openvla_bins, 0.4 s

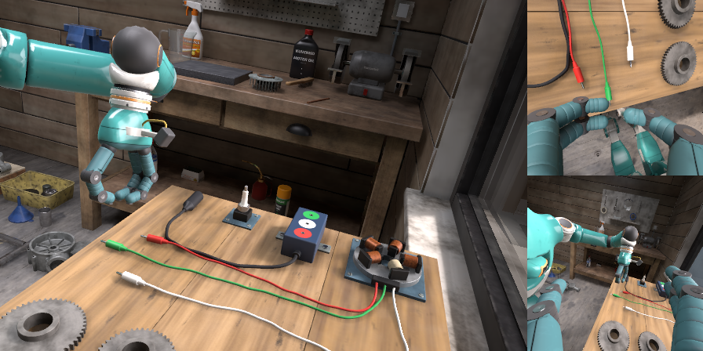R -292 -20 296, 11 -31 95, 99 -8 -14, 126, tips 0 -75 146, 12 74 147, -12 74 147. L -229 44 624, -17 98 11, -43 3 -90, 17, tips 0 19 129, 12 -15 130, -12 -15 130. Base. Camera 398, 14 -91 -40

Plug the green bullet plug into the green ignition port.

128 128 128 128 128 128 255 128 128 128 128 128 128 128 128 128 124 142 126 186 113 131 35 128 128 128 128 128 127 128 128 127 128 128 128
